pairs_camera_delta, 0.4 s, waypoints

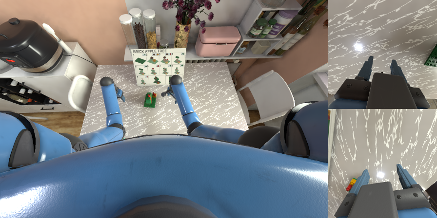R 72 -86 875, 0 38 92, 64 71 -29, 80. L -352 -77 881, 0 38 92, 100 9 -3, 52. Base. Camera 857, 0 -38 -92

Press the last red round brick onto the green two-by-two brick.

R: position x=+15 y=+3 z=+9 rotation rx=+0.1 ry=+0.2 rz=+0.0 | L: position x=+0 y=+0 z=+0 rotation rx=-0.1 ry=+0.0 rz=+0.0 | base forward=+0 left=+0 turn_left=+0.0
